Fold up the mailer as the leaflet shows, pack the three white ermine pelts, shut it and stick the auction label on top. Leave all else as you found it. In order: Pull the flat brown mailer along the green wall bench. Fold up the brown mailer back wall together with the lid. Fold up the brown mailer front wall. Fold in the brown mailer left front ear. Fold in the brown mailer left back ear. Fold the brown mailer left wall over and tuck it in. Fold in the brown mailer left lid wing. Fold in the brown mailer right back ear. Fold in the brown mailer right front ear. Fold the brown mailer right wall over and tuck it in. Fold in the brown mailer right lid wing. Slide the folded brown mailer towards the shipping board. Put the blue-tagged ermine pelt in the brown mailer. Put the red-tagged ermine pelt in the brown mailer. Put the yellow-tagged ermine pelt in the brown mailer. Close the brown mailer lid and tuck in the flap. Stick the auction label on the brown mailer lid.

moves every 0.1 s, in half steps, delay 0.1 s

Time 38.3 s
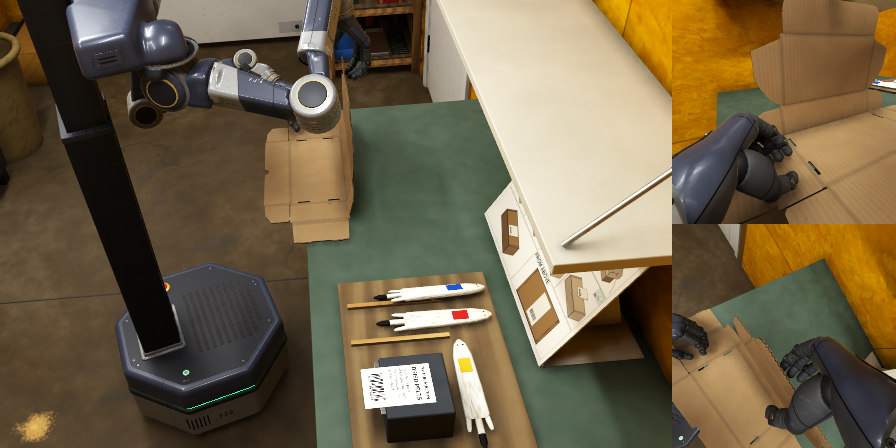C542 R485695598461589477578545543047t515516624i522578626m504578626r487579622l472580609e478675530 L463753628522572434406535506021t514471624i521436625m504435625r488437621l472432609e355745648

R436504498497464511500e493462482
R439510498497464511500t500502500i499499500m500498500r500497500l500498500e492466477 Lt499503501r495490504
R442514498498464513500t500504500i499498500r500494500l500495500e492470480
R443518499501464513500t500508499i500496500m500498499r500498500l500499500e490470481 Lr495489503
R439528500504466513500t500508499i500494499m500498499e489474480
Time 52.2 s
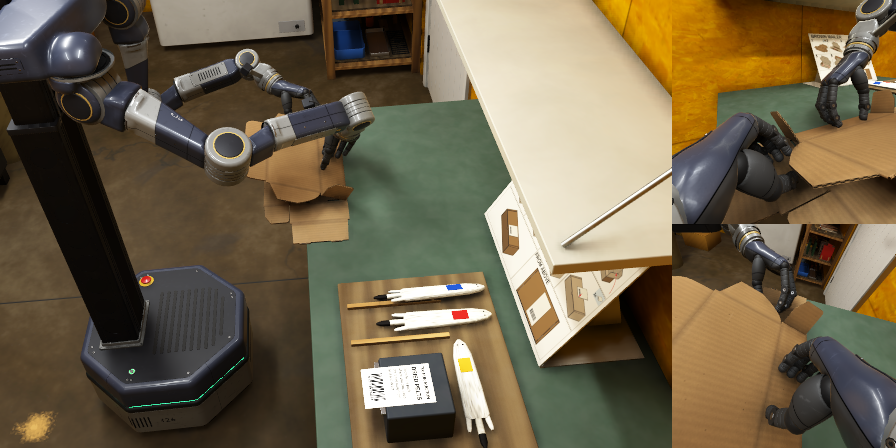C542 R479750587462593496513509599047t515516624i521578626m504578625r487578622l472580609e433699521 L464753628523572434406535506020t515471624i521436625m504435625r487435621l472432609e357747647

Lt499506501
hold
Lt499507501
R503498500m500500501 Lr499504500
R511486500
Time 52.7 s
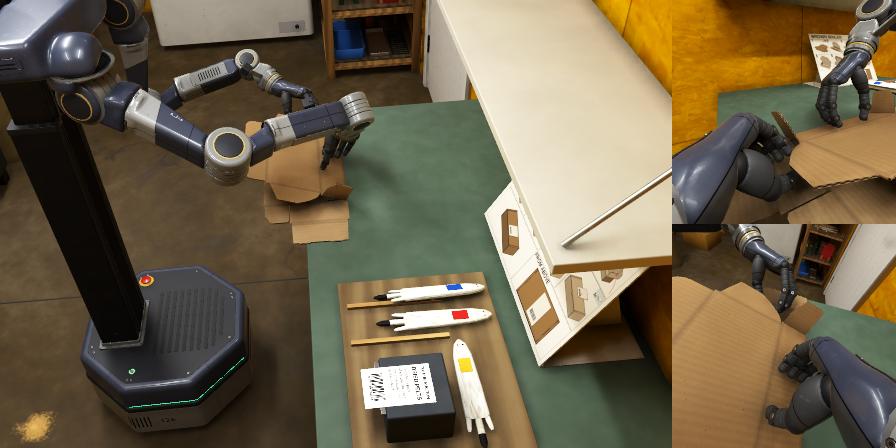C542 R479750587462593496513509599047t515516624i521578626m503578625r487578622l472580609e434698522 L464753628523572434407535506021t515471625i521436625m504435625r487435621l472432609e357747647

R507466502494498497500i499500500
R494446503492500494500m501500500
R477424502486500491500e502460470
R463408502482500487500e501450463
R458402499483500483500e499446462 Lr499503501
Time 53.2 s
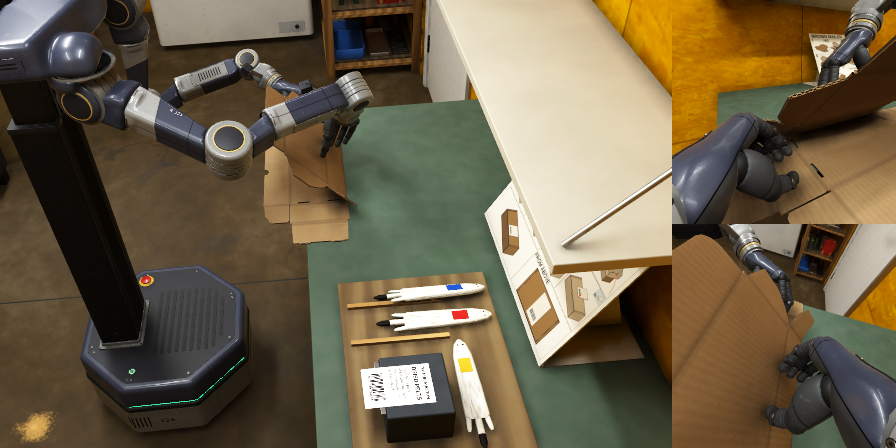C542 R477736586467594488513517598047t515516624i520579626m504578626r487578622l472580609e435689517 L464753628523572434406535506021t516471625i521436625m504435625r487435621l472432609e357746647

R459402492485502481500i501499499e496442462
R465402490486502480500 Lt498506500
R475402488488502479500
R500404483493502479500 Lt497505500r499503500
R529410478499500479500e496444490
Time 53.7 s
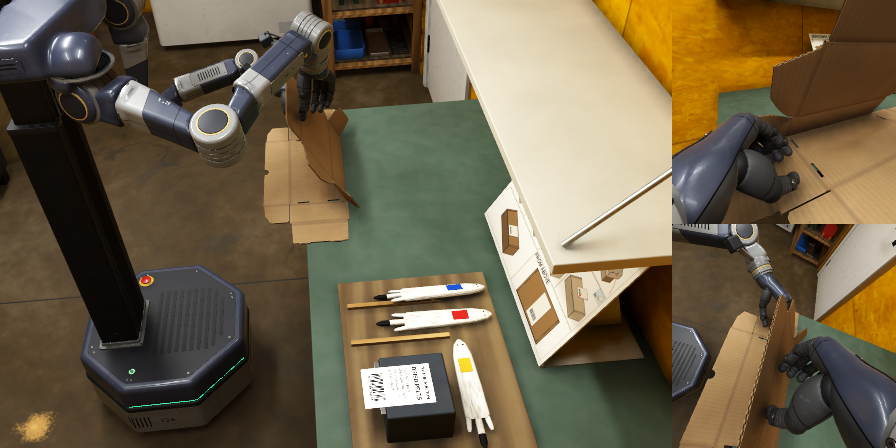C542 R469709583487596476519526595047t515516624i521577625m504578626r487578622l472580609e433674509 L464753629523572434407535505022t516473624i521436625m504435625r488435622l472432609e357747647

R558434474506496480500 Lr499502500
R581460472514492483500t500499500l500501500 Lt499497500i500502500m500501500r499500500
R563466473521488485500 Lt500492498i500504499m500502499
R523460478527486488500t500497500i500503500m500502499r500503500l501503500 Lt500490498i500505499m500503499
R475466480524486490500 Lt500494498i500502499m500501499r499501501
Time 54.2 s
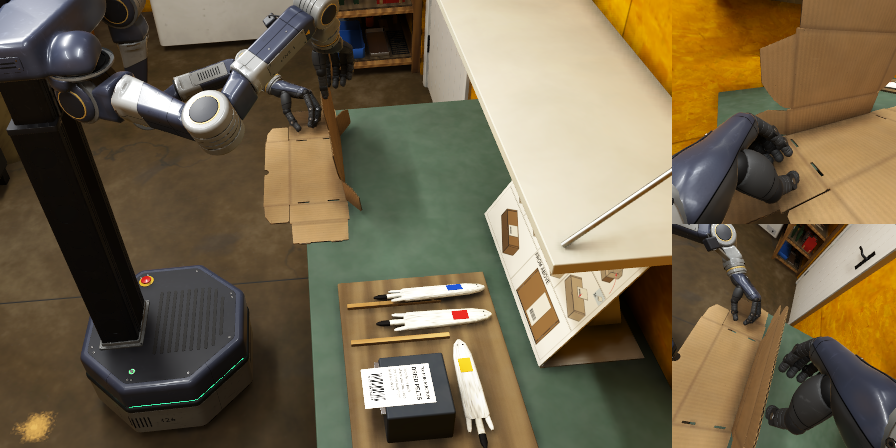C542 R484693576504599489516510598047t515516624i521578625m504578626r487578622l472580609e432672506 L464753629523572434406535505015t516468623i521438625m504437625r489434621l472433609e357746647

R435480485516486493500m500502500e465528450 Lt499505502i500496501m500498501
R417502492509488497500t500497500i500503500m500504500r500503500l500503500e463528450 Le500504500
R417526497503490500500m500503500l500502500e464534457
R436552500499492501500t500495500i500505501m500505500r500505500l500504500e471546473
R465570501499494501500t500498500i500502500m500502500r500502500l500502500e476550484 Lt499505501r498502502
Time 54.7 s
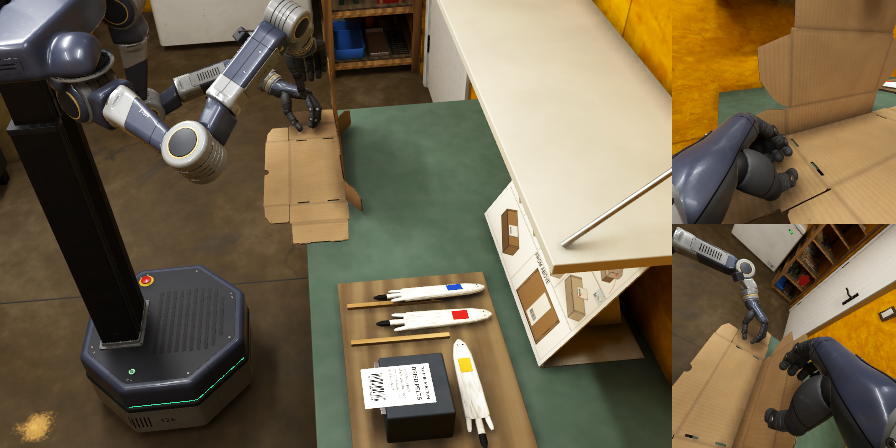C542 R467693573509600501505499600056t514512624i521582625m504582625r487583622l473585609e422681494 L464753629523572434406535505017t516468624i521435626m504435625r489433621l473432609e357746647

R486588503t501494500i500506500m500506500r500506500l500503500e476552487
R500598503500498500500t501498500i500502500m500502500r500502500l500501500 Lt499506501
R508598503500496500500t500493500i500507500m500507500r500506500l500504499
R513596504t500495500 Lr497502501
R510564502m500504500e490528504 Lt498506501
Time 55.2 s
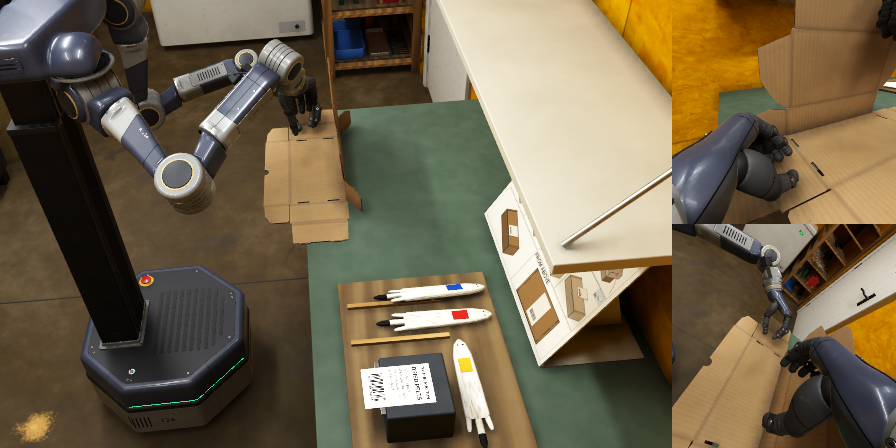C542 R465718574509600501502499600069t515505624i521589625m504589625r487589622l472590609e417697494 L464753629523572434406535505019t516470624i521435626m504435625r489434622l472433609e357747647

R503524500
hold
Lr497501501
Lt498506500
hold
hold
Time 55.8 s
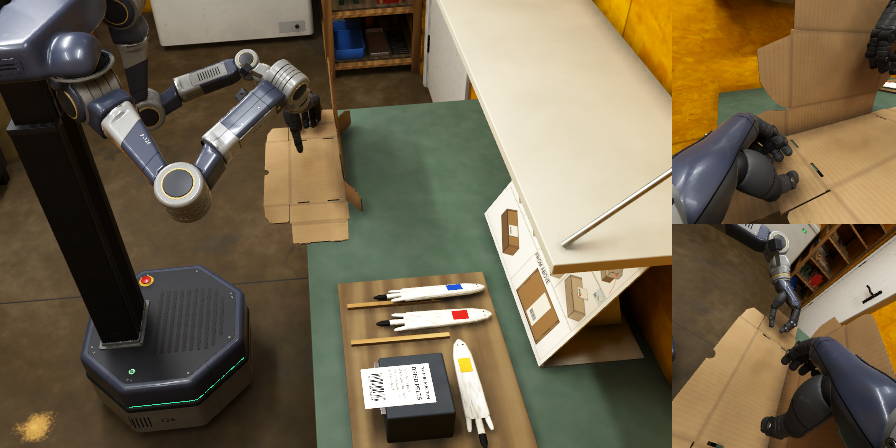C542 R466724574509600501502499600074t515502624i521592625m504592625r487591622l472591608e416697493 L464753628523572434407535505021t515471624i521435626m504435625r487435622l472433609e357747647

R499498504
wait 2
Lt498504501
hold
R504514501499498501500t500497500i500503500m500503500r501503500l500502499
R514550503 Lt498503501
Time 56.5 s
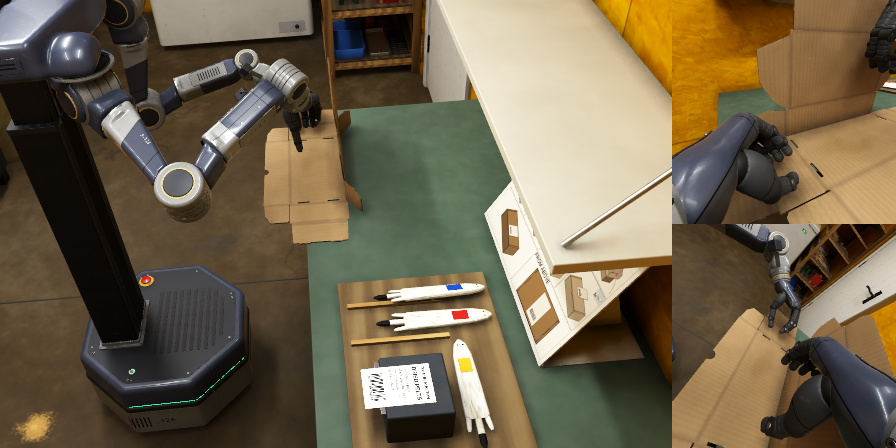C542 R465724574509600501501499600074t515502624i521592625m504592625r487592622l472591608e416698494 L464753628523572434407535505022t515472624i521435626m504435625r487435622l472433609e357747647

R524582505499498501500t500495500i500505500m500505500r500506500l500504499 Lr498501501
R530590505500496500500t500496500e497536520
R532588505500496500500t500495500i500505500m500505500r500506499l500504498e501528521
R534586503499498501500t500496500m500504500l500505498e504528524 Lt498504501
R528576503499498501500e504524524
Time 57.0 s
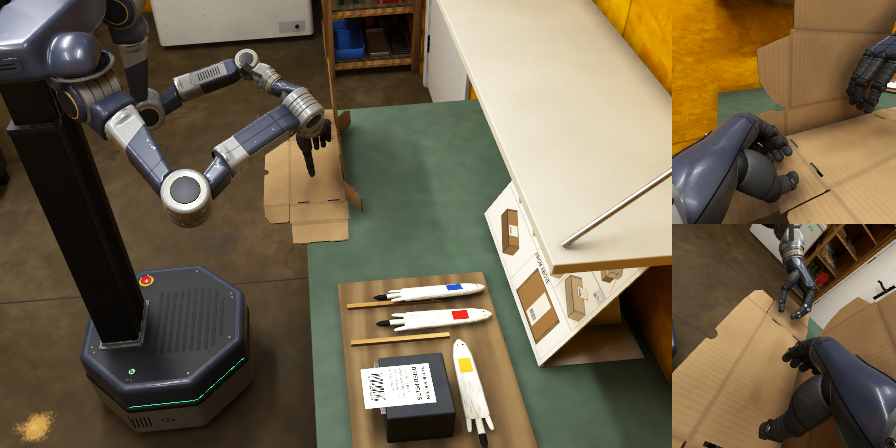C542 R473745575507600500499500600089t515495624i521599625m504598625r487599622l473596607e416707500 L464753628523572434406535506021t515471624i521435626m504435625r487434622l472433609e357747647

R516550502e500516514 Lr499502501
R504526501500500500500e497510506 L492512497
R499518501e496508501 L480474494501502504500
R500520500 L469444485504506496500t498505501i500498500m500498500r499501500l500499500
R499528499 L462448475512510483500t501500500r501499499
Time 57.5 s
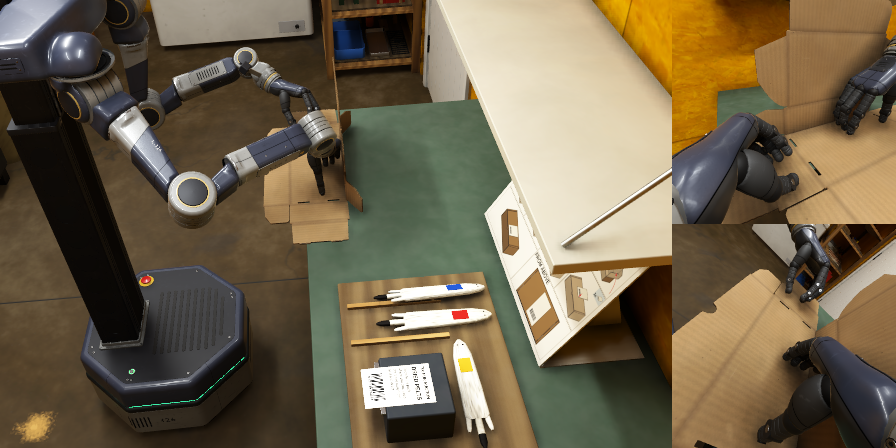C542 R476755575507600501498499600092t515492624i522600625m505599624r488601621l472599605e416709502 L462749628522573435406534507024t513475625i521435626m504435625r486436623l472433609e356747647

R497532497i499500500m499502501 L458476465517514478500i500497500m500497500r501496499l500497500
R499534496497500503500t500503500 L460492461519516473500t502499499
Rt501503501m499503502 L461496463517516472500t501501499i500497500m500497500r501496500l500497500
Rm499504502 L462498464519516473500
Rt501504501 L461498463519516473500t500502500i500498500m500498500r500497500l500497500
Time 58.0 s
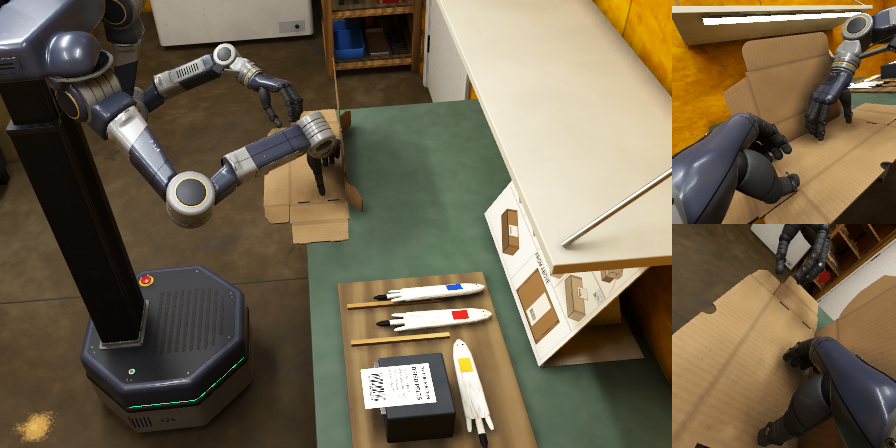C542 R475755575507600502498499600092t514491624i521600625m504598624r488601621l472599605e416710502 L450743619531577444419552526029t515475624i521431626m504431625r488431622l472429609e342745649

Ri500501500m499505502 L461498463519516473500t500502500
Rt502505501 L461502463519518473500t500503500i500498500m500498500r500498500l500497500
Rm499506502 L464506463517516472500m500498500
R500534497t502506502 L468522461516514476500i500498500m500498500r500498500
Rm499507502 L478558463512510483500r500499500
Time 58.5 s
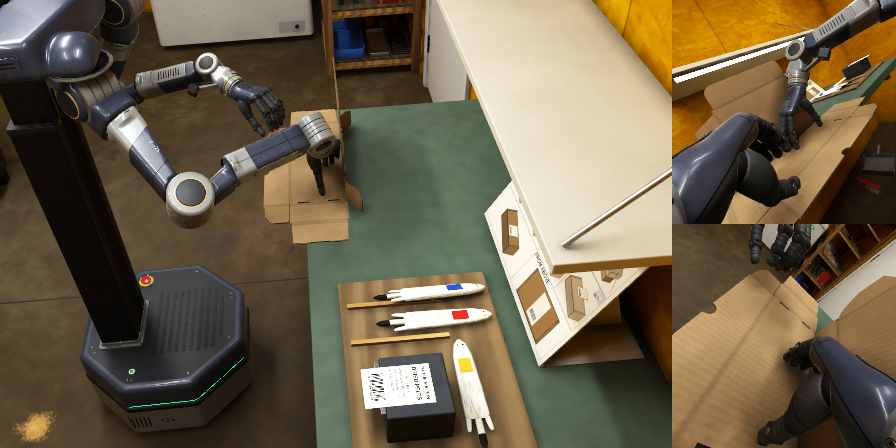C542 R475755575507600502498498600093t514492624i521600625m504598625r488601621l472599605e416710502 L439743609544576452440564548035t515478624i521429626m504428626r488428622l472425609e329740654

Ri501500500 L496574467507506490500
Rt503506501 L522554482
Rt503506501m499507501 L533526493
Rm499508501 L523510500
hold
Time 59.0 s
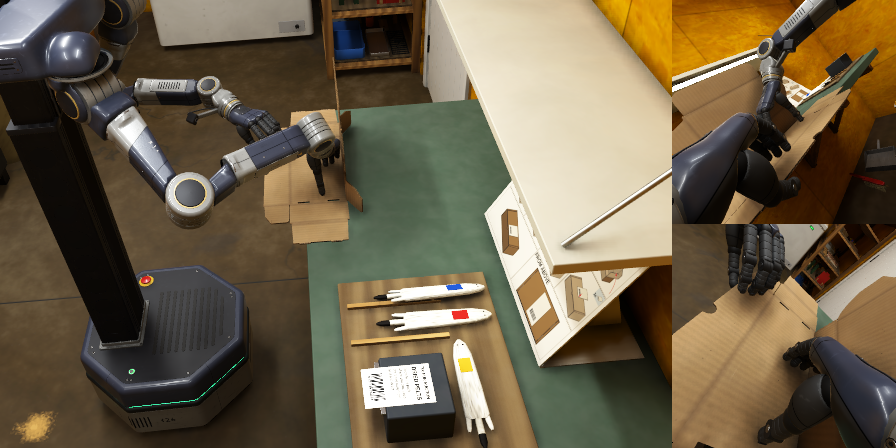C542 R475755575508600502498498600092t514492624i521600625m504599625r488601621l472599605e416710502 L441756603547576454446566553036t515478624i521428626m504428626r488427622l472425609e331741654

Rt503507502m499508501
hold
Rm499508501
Rm499509501
L506504500
Rm498509501 L508506500
Rt503507501
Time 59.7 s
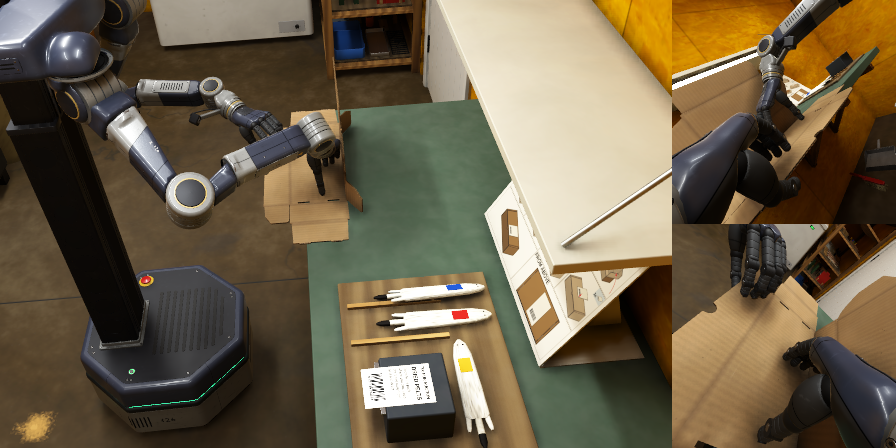C542 R475755575508600502498498600092t515493624i522600625m504599625r488601621l472599605e416710502 L442756603547576454446566553036t515478624i521428626m504428626r488427622l472425609e331741654

Rm498509500
Rm498510500
hold
L507498502
L520490503503500503500
Rt504507502 L527480502507498507500
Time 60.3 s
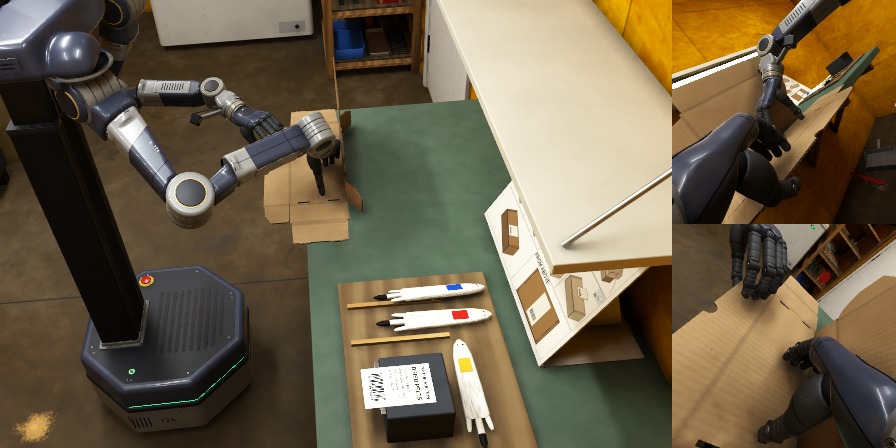C542 R475755575508600501498499600092t514493624i522601625m504600625r488601621l472599605e416710502 L442756603546576454446565553036t515479624i521428626m504428626r488427622l472425609e333742654

L524466499511494511500
Ri499499500 L523458498513492513500
L528456498514490514500t497493500
L535458499514488517500t497491499
L542464501512488516500t497489499
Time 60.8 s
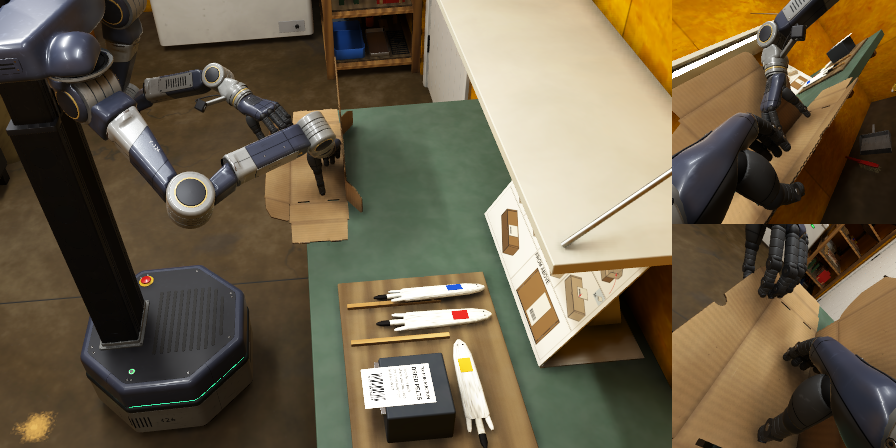C542 R476755575508600501498499600091t515494625i521600625m503601625r488601621l472599605e416710502 L448747603539586466435552556044t516486625i521428626m504428626r488427622l472425609e345745651

Rm500509500 L547472499511490514500t497488499
Rm500508501 L550480499511490514500t498487499
Rm501508501 L552488499514492517500t497486498
Rt504506501 L554496498517494520500t497486498
L555504497519496523500t497486497
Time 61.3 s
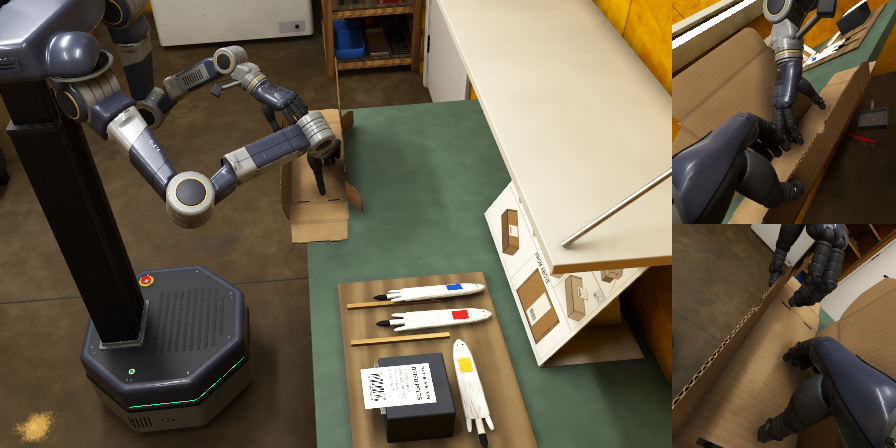C542 R476755575508600501498499600091t515494625i521600625m503601625r488601621l472599605e416710502 L459743603527594480423534555040t516483625i521428626m504428626r488427622l472425609e368746646

L554510498518500524500t498486497
Rm502508500 L548516498515500521500
L537518501511500514500
L525520500507500507500t497489498
Rt503505501 L520522500t497491498
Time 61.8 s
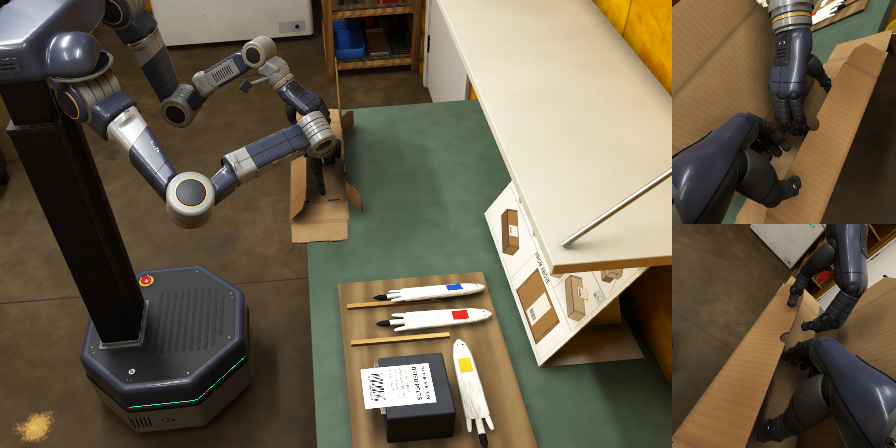C542 R476755575508600501498499600091t516494624i521600625m504601625r488601621l472599605e416709502 L469746603509599494418511557034t516477624i521428626m504428626r488427622l472425609e385741641

Rm502507501 L518526502t496491499
Rm502506501 L520532503500502500500
L520536503t495490499
Rt504504501 Lt494489498
hold
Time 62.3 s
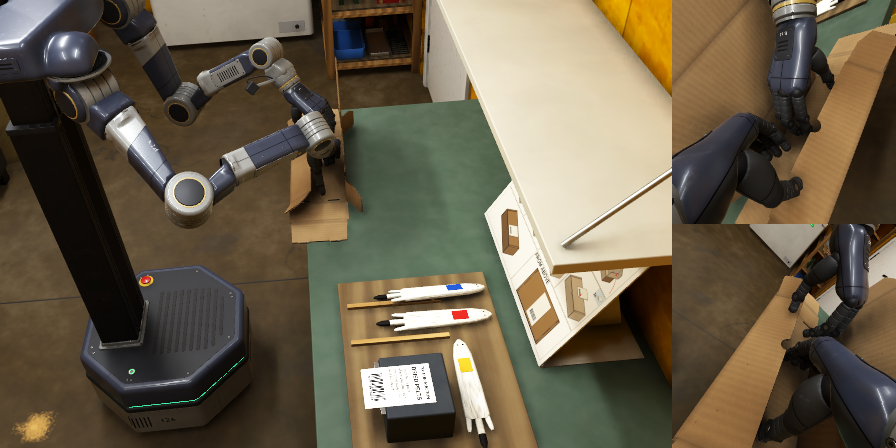C542 R476755575508600501499499600091t514494624i521600625m503601625r488601621l472599605e416710502 L471747603508600494418510557038t518480625i521428626m504428626r488427622l472425609e386741641

Rm503505500 Lt493488498
Lt492487498
hold
Rt505504501
Ri501500500m504505501 Lt491486498
Rt505503501m504504501
L511532506
Lt491485497
Ri500501500m504504501 Lt490485497
hold
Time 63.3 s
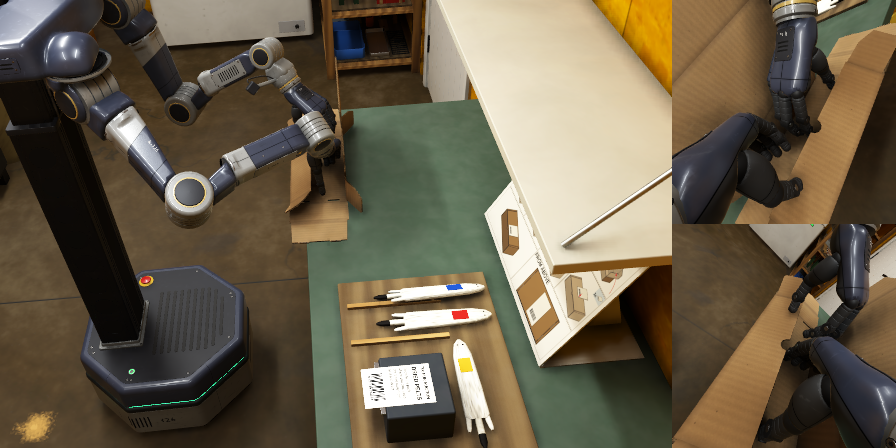C542 R476755575509600501499499600092t515494625i521601625m503601625r488601621l472599605e416710502 L471747603507600494418509557037t516480625i521428626m504428626r488427622l472425609e387741641

hold
Rt505503501m504503501 Lt490484497
hold
Lt489484496
hold
Rm505503501
Ri500499500 Lt489484496
hold
hold
Rt506503501i499500500m504502501
Lt488483496
hold
Rm503501501
Ri501500500
hold
Rt506503501
Lt488483495
Rm502500501
hold
hold
Lt488482496
Rm502500502
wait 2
Rt507503500 Lt488482495
Rm503499501
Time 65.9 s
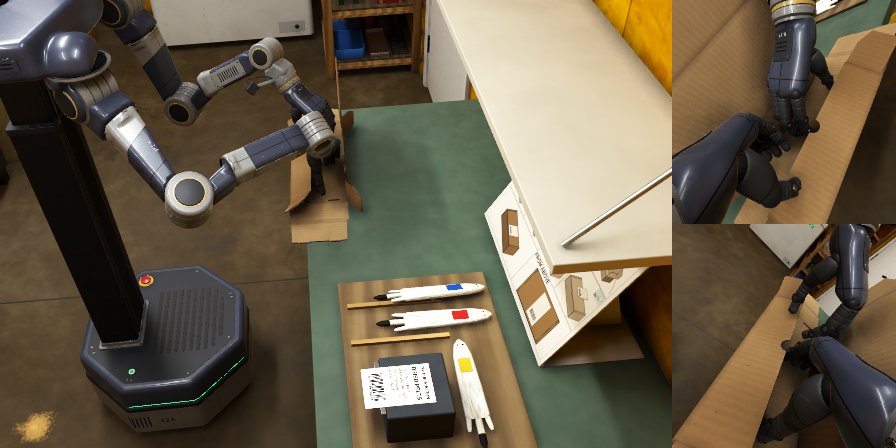C542 R476755575509600502499499600092t515493624i521600625m504601625r488601621l472599605e416710502 L470747603507600494418509556037t515479624i521428626m504428626r488427622l472425609e386741641

hold
Rt507504501
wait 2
Lt489483496
Rt507505502m503499502
hold
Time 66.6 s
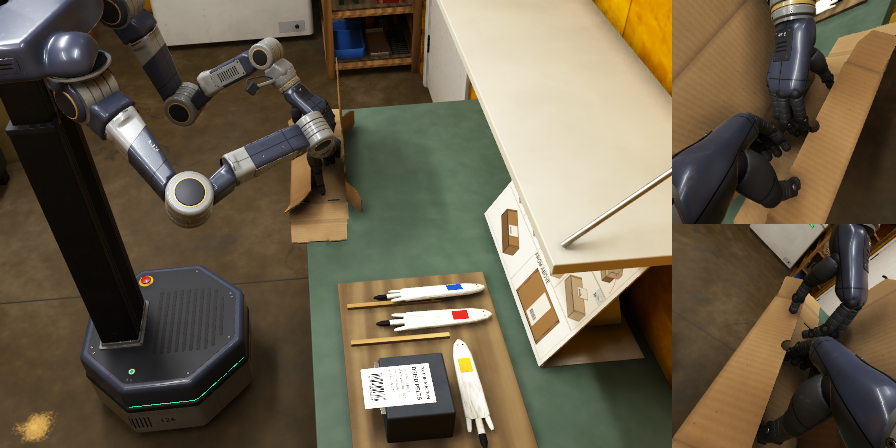C542 R476755575509600501499499600093t515493624i521600625m504601625r488601621l472599605e416710502 L470747603507600494418509556036t515478624i521428626m504428626r488427622l472425609e386741641

Ri499500501 Lt489484496
Lt490484496
Rt507505501
Rt503504501i500499500m501499501
Rt501509502i500496501m501498500
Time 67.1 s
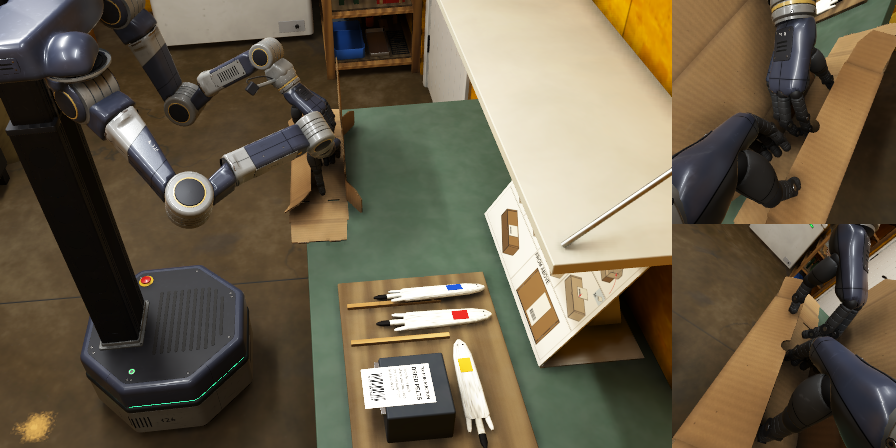C542 R476755575509600502499499600092t515493624i521600626m504601625r488601621l472599605e416710502 L470747603507600494418509556036t515479624i521428626m504428626r488427622l472425609e386741641

Rt501516502i500493501m500496500
Rt501519503i500493501m501495501
Rt502518503 Lt491484496
Rt502517503i501496501m502496501
Rt502516503
Rt502517503 Lt491485497
Rt502518503i501496501
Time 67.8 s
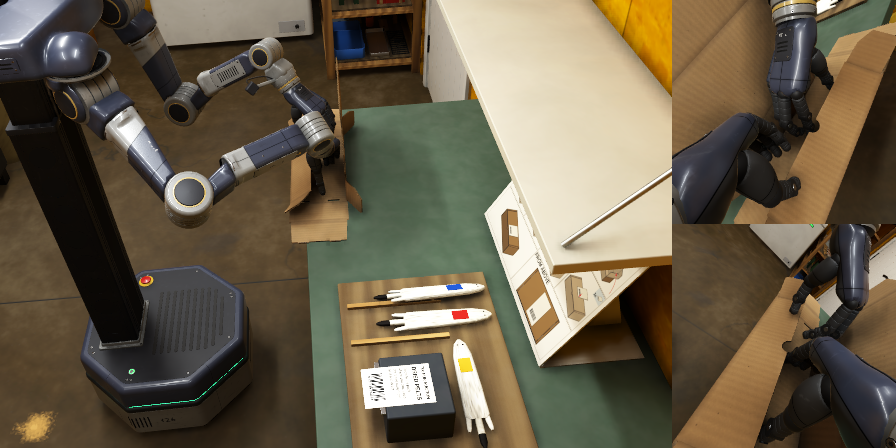C542 R475755575508600501499499600089t513494625i520596627m503601625r488601621l472599605e416710502 L470747603507600494418509557036t515479624i521428626m504428626r488427622l472425609e386741641

Rt502519503i501495501m502495501
Rt502520503i501494501
Lt492485497
Lt492486497
hold
hold
hold
hold
hold
hold
Lt492487497
hold
hold
hold
hold
hold
Lt493487498
hold
hold
hold
hold
Lt492488497
hold
hold
hold
hold
hold
Lt493488498
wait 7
Lt492487498
hold
L508524506
L497508506499502496500
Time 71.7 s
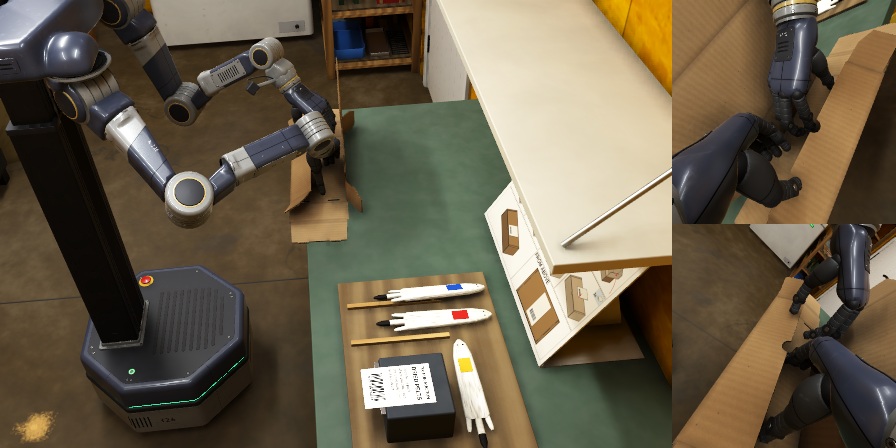C542 R475755575508600501499499600089t513494625i520596627m503600625r488601621l472599605e416710502 L470747603507600494418509557035t516478625i521428626m504428626r488427622l472425609e386741641

L482492504496502493500
L469482502492502489500t493492498
L456484501489502486500t497496499
L449492499489504486500t500501500
L452492499492502489500t502506501i500497500m500497500r500498500l500497500
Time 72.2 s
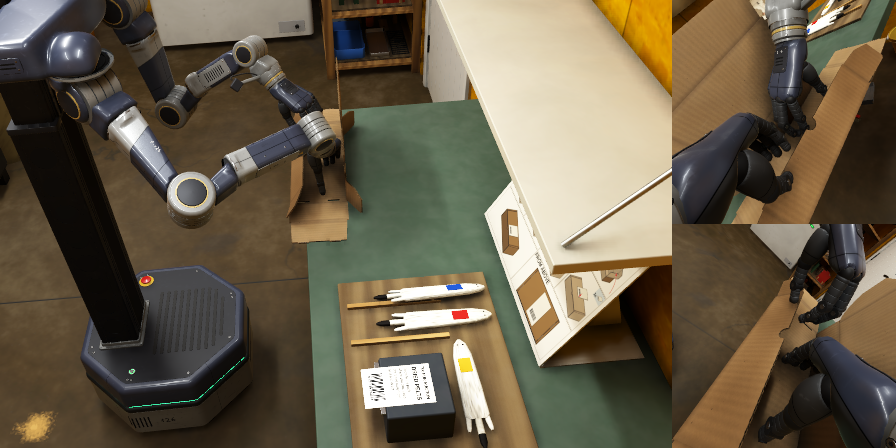C542 R476755575507600501498499600089t514494625i521595627m504600625r488601621l472599605e416710502 L459743603518597487421522556027t509469623i521428626m504428626r488427622l472425609e375745644

Rt501519502 L465480504497494497500t504508501
L477470508501486504500t505510502i500497500m500497500r500497500l500497500
L483466511503482509500t504510501i500497500m500497500r500496500l500497500
Rt501518503i500497501 L483470517501482513500t503509501i500497500m500497500r500496500l500497500
Rt501516503m501497501 L478482524498484516500t501508500i500495500m500495500r500495500l500495500
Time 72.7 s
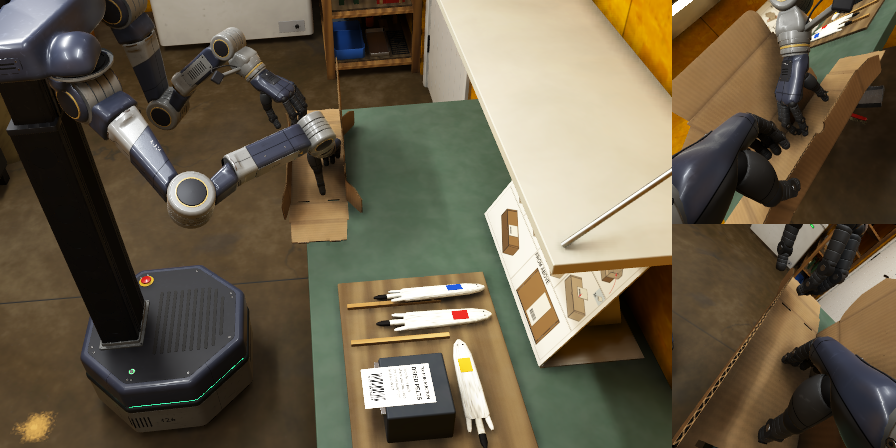C542 R476755575507600501498499600089t514493624i521595627m504600625r488601621l472599605e416710502 L453735606515598489413519546044t515482625i521423626m504423626r488422622l472420609e374745644

Rt501515503i500498500 L477492528496486515500i500497500m500497500l500497500
L475498532493488515500t500506500i500495500m500495500r500495500l500496500
Rt501517502i500496500m501496501 L474502536491490514500i500496500r500496500l500496500
Rt501519502i500496500 L474504536490490515500t500505500i500494500m500494500r500495500
L474504536491490517500t500505500i500495500m500495500r500495500l500495500
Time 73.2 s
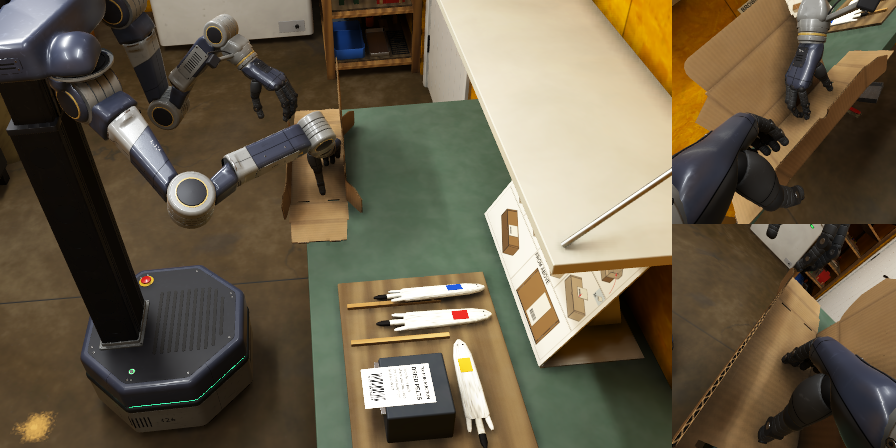C542 R476755576507600501498499600089t514493624i520595627m504600625r488601621l472599605e416710502 L445734615503599483407509534059t515490625i521416626m504416626r487416622l472414609e372745644

Rt501518503 L475502535493490515500t500505500i500495500m500494500r500495500l501498500
Rt501516503i500498500 L474502534490490515500t500506500i500494500m500494500r500494500l500494498
Rt501514503 L473504535490492515500t500505500r500495500
L474504536490492515500t500506500i500494500m500494500r500494500l499494498
Rt501516502i500497500 L474502536490490515500l500496499
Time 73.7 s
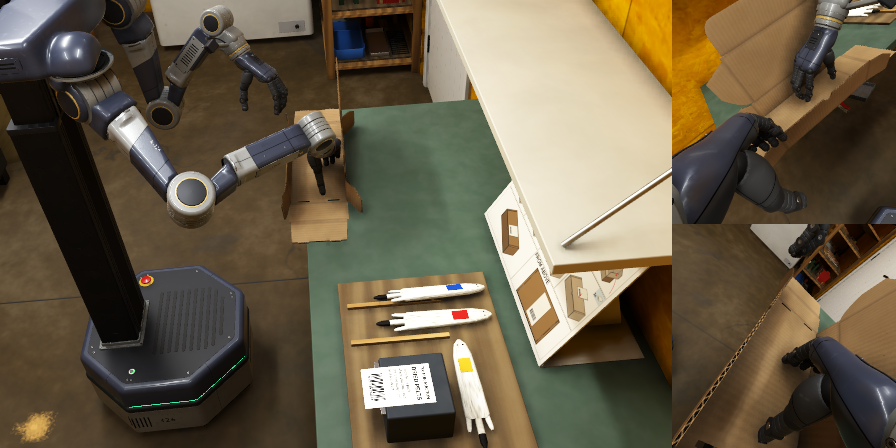C542 R476755576507600502498498600089t514493625i520595627m504599625r488601621l472599605e416710502 L436734624492596474403499526075t515498625i521408626m504408626r487407622l472406607e370746646

Rt501519502i500496500 L474504534493490515500t500506500i500494500m500494500r500494500l500495498
Rm501496501 L477508534493490515500
Rt501519503 L480510534490490515500t500506500i500495500m500495500r500495500l500496498
Rt501517503i500498500m501497501 L482514534490490515500
Rt501515503 L487520532490490515500t500505499i500496499m500495499r500495500l500496498
